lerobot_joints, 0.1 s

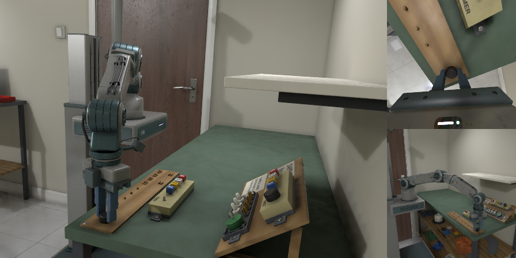R joints 62 72 -9 45 9 64 -137, 357 -638 825, 0 0 -100, 93 -37 0, 29. Torso joints 534. Base. Camera 710 -1198 1164, -27 94 -20, 96 28 6
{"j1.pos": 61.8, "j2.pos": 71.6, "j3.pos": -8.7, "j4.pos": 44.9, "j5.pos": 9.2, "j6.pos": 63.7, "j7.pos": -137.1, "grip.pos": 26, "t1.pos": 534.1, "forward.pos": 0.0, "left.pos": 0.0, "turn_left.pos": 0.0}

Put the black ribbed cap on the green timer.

{"j1.pos": 61.7, "j2.pos": 69.7, "j3.pos": -8.7, "j4.pos": 45.6, "j5.pos": 8.9, "j6.pos": 65.0, "j7.pos": -137.0, "grip.pos": 17, "t1.pos": 534.2, "forward.pos": 0.0, "left.pos": 0.0, "turn_left.pos": 0.0}
